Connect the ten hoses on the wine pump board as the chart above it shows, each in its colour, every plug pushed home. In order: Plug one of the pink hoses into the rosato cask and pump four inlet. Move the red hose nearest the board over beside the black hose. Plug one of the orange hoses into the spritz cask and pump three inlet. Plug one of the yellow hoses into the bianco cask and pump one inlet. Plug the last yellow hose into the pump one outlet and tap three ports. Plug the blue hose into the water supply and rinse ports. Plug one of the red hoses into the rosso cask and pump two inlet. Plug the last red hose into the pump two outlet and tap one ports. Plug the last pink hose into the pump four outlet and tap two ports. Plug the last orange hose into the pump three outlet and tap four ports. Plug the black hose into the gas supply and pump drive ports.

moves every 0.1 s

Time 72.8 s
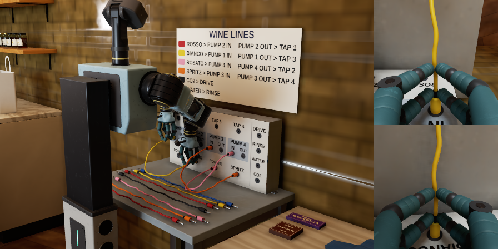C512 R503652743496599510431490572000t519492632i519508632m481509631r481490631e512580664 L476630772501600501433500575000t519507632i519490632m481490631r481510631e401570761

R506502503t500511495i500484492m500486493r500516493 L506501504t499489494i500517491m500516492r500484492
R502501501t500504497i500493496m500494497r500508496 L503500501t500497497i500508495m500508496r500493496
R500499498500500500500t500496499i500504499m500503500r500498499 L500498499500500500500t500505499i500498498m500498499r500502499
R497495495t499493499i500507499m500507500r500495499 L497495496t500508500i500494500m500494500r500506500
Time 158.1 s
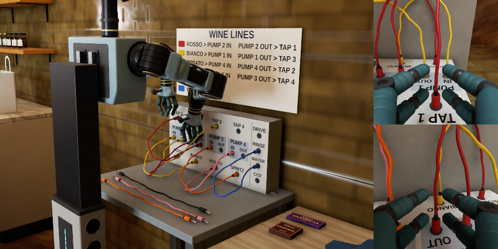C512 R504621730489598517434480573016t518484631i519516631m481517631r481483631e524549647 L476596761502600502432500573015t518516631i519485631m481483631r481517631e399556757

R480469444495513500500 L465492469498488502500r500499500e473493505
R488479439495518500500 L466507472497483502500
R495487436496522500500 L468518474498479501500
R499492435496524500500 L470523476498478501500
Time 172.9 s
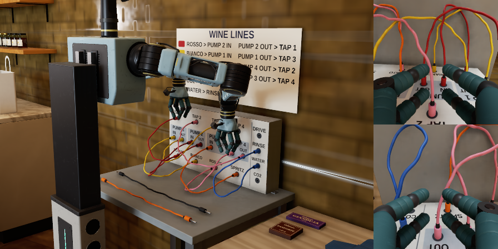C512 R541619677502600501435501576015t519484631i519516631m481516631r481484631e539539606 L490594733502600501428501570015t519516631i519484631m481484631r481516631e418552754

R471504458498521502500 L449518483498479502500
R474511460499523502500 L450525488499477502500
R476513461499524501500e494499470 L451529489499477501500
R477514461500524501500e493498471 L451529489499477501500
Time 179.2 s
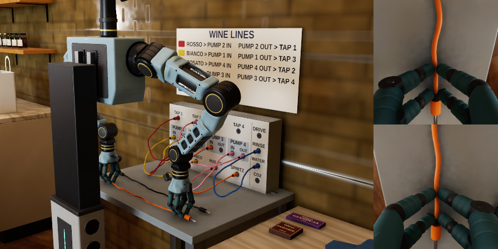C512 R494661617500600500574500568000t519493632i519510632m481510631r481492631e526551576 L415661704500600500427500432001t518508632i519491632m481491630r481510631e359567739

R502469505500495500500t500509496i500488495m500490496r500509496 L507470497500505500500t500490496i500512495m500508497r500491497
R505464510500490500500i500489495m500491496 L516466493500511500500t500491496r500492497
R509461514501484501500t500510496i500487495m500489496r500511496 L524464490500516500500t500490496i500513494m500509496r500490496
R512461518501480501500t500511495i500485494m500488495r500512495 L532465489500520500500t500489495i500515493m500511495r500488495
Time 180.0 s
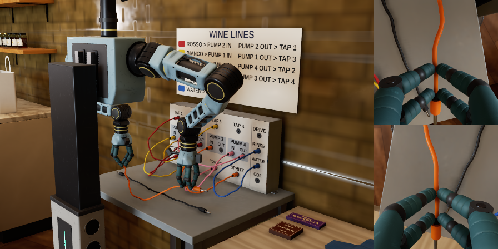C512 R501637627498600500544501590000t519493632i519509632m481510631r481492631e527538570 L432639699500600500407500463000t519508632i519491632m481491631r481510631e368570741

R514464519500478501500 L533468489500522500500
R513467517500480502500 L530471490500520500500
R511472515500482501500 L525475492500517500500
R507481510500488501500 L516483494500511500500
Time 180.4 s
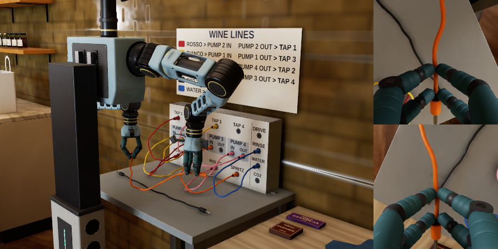C512 R506626633496600500522501597000t519493632i519509632m481510631r481492631e527535569 L442629696500600500401500485000t519508632i519491632m481491631r481510631e380574742

Lt500489495i500515493m500511495r500488495
Rt500511495i500485493m500488495r500512494 Lt500492497i500511496m500507498r500493497
Rt500508497i500490496m500492497r500508497
L499500500
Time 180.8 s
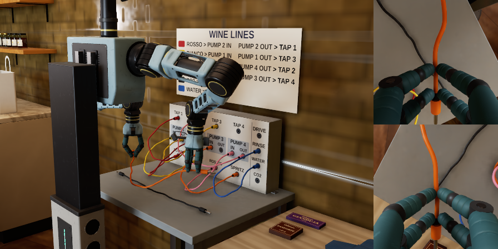C512 R506625633496600500519501598000t519493632i519510632m481510631r481491631e527534569 L443628695500600500401500488001t519508632i519491632m481491631r481510631e383575742

Lm500507497r500492497
Ri500489495 Lt500491496
hold
hold
Rt500508496 B501499500
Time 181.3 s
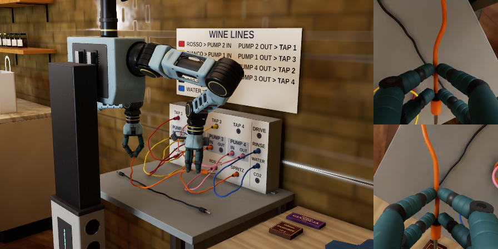C512 R506625633496600500519501598000t519494632i519510632m481510631r481491631e527534569 L443628695500600500401500488001t519508632i519491632m481491631r481510631e383575742

B503498500
B504497500
B505496500
B506495500
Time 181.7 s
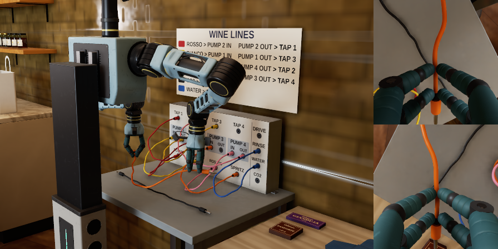C512 R508625634496600500519501598000t519493632i519510632m481510631r481491631e529534569 L445628695500600500401500488001t519508632i519491632m481491631r481510631e385575742

B507494500
B507494499
B508494499
B508494500
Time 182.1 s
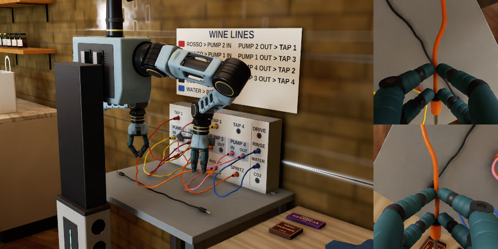C512 R512625634496600500520501598000t519493632i519510632m481510631r481491631e533534569 L449628695500600500401500488001t519508632i519491632m481491631r481510631e389575742

B508493500
B508493500
B508493500
B508494500
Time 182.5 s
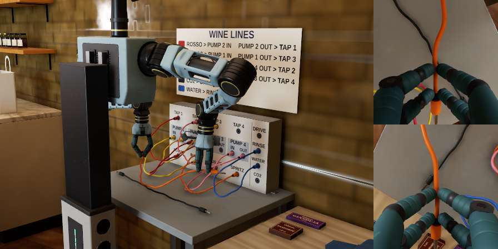C512 R516625634496600500519501598000t519493632i519510632m481510631r481491631e537534569 L453628696500600500401500488001t519508632i519491632m481491631r481510631e393575742

B507495500
B506495499
B504496500
B503497500
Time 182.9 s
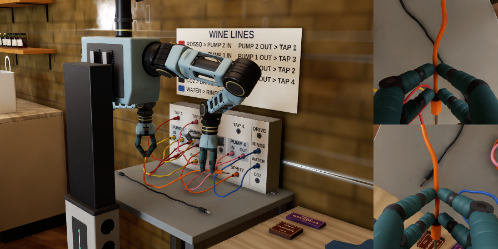C512 R520625634496600500520501598000t519493632i519510632m481510631r481491631e540534569 L457628696500600500401500488001t519508632i519491632m481491631r481510631e396575742

B502498500
hold
B501499500
B502499500
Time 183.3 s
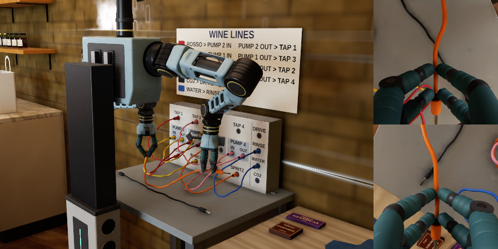C512 R521625634496600500520501598000t519493632i519510632m481510631r481491631e541534569 L458628696500600500401500488001t519508632i519491632m481491631r481510631e397575742

B503498500
B504497500
B506495500
B507494500
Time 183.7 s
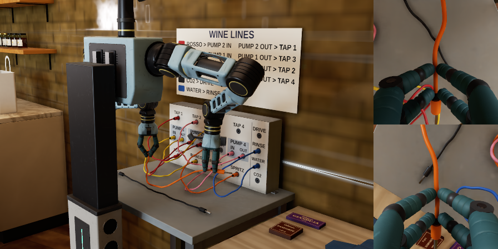C512 R522625634496600500520501598000t519493632i519510632m481510631r481491631e543534570 L459628696500600500401500488001t519508632i519491632m481491631r481510631e399575743

B508494499
B508494499
B508493500
R498499500 B508493500
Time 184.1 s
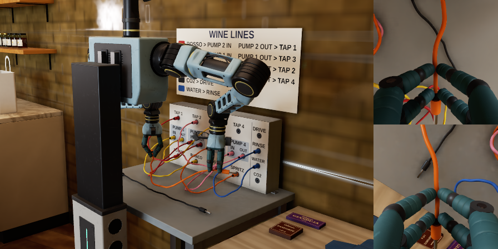C512 R527625634496600500520501598000t519493632i519510632m481510631r481491631e547534570 L464628696500600500401500488001t519508632i519491632m481491631r481510631e404575743

B508494500
B507494500
B506494500
B506495500
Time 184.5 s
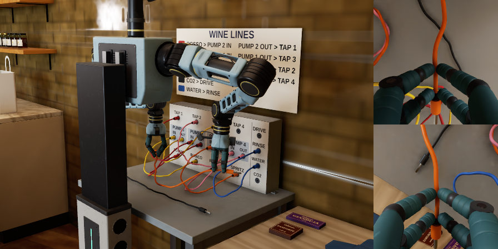C512 R531625635496600500520501598000t519493632i519510632m481510631r481491632e551534570 L468628696500600500401500488001t519508632i519491632m481491631r481510631e408575743

B505497500
B503498500
B502498499
hold
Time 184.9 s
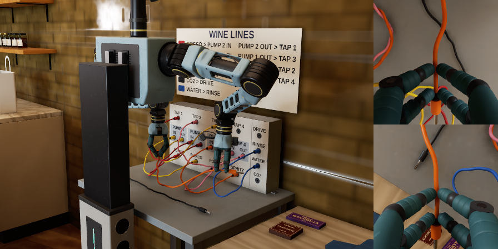C512 R533625635496600500520501598000t519493632i519510632m481510631r481491632e553534570 L470628697500600500401500488001t519508632i519491632m481491631r481510631e410575743

hold
hold
hold
R502495503500497500500 L504495496501505502500
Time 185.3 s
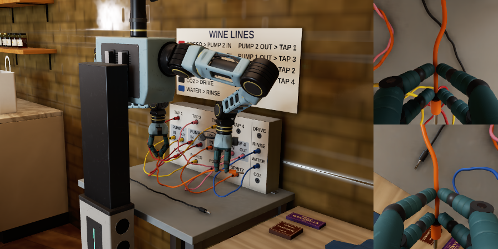C512 R533625634496600500520501598000t519493632i519510632m481510631r481491632e553534570 L470628696500600500401500488001t519508632i519491632m481491631r481510631e410575743

R505490505499493500500 L511491492502510503500
R509484508499489500500 L518486487503516505500
R511481509499487501500 L522483484503519506500
R512480510499486501500 L524481482504521507500e555503491
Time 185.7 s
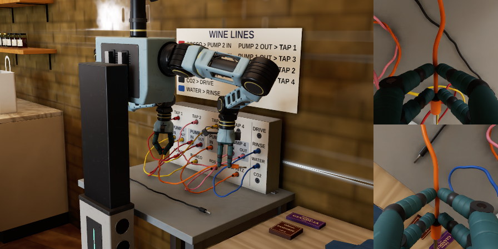C512 R536620637495600498508502600000t519493632i519510632m481510631r481491632e554533570 L476624693494600503400494506001t519508632i519491632m481491631r481510631e420577741

R512479510498485501500 L524481482505522507500i500512495m500508497e560495494
R512479511498485500500t500509496i500488495m500490496r500509496 L525482484505522506500i500511495m500507497e562488496
R513478511499485500500i500489495m500491496r500508496 L525484486505522506500e559483496
R512478511500484499500 L526486489505522506500e556479495
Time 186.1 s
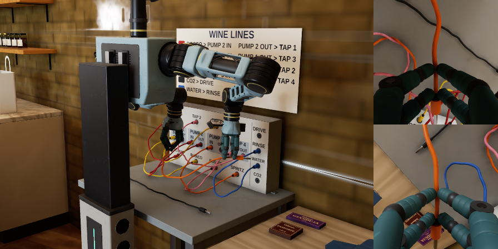C512 R541613640495600496491504599000t519494632i519510632m481510631r481491631e555532572 L485618687488599512406485530001t519508632i519491632m481491631r481510631e440575739

R511477511500484499500t500508497m500491497 L527488491505522506500e552475494
R511477510500484499500t500509496i500487495m500490496r500510496 L529491494504522506500e549471493
R511477510501484499500t500508497i500489496m500492497r500508497 L530493496504522506500t500490496i500512495m500509497r500490496e545469492
R511476510502483499500 L532496500504522506500t500489495i500514493m500510495r500489495e542468491
